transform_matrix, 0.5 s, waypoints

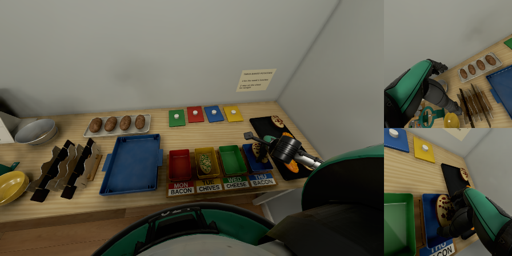R 288 -373 95, -1 0 -100, 73 -68 -1, 46, tips 15 5 124, 15 86 125, 7 45 63, -10 43 56, -22 42 51. L 445 400 484, -1 0 -100, -100 0 1, 96, tips 15 12 123, 21 -106 124, 4 -106 125, -13 -107 122, -28 -104 102. Base. Head -12 50. Camera 79 -16 608, 62 -13 -77, -21 -98 0
right matrix: 0.680 0.734 -0.008 0.288 0.734 -0.680 0.000 -0.373 -0.006 -0.006 -1.000 0.095; gripper: 0.046; thumb: 0.015 0.005 0.124; index: 0.015 0.086 0.125; middle: 0.007 0.045 0.063; ring: -0.010 0.043 0.056; little: -0.022 0.042 0.051
left matrix: 0.000 -1.000 -0.012 0.445 -1.000 0.000 -0.002 0.400 0.002 0.012 -1.000 0.484; gripper: 0.096; thumb: 0.015 0.012 0.123; index: 0.021 -0.106 0.124; middle: 0.004 -0.106 0.125; ring: -0.013 -0.107 0.122; little: -0.028 -0.104 0.102
base: 0.000 0.000 0.000
head: -0.209 0.874

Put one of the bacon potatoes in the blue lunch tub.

right matrix: 0.710 0.704 -0.009 0.287 0.704 -0.710 0.000 -0.371 -0.006 -0.006 -1.000 0.050; gripper: 0.031; thumb: 0.016 0.022 0.123; index: 0.016 0.070 0.124; middle: 0.007 0.044 0.063; ring: -0.010 0.042 0.057; little: -0.021 0.041 0.051
left matrix: 0.001 -1.000 -0.012 0.445 -1.000 0.000 -0.002 0.400 0.002 0.012 -1.000 0.484
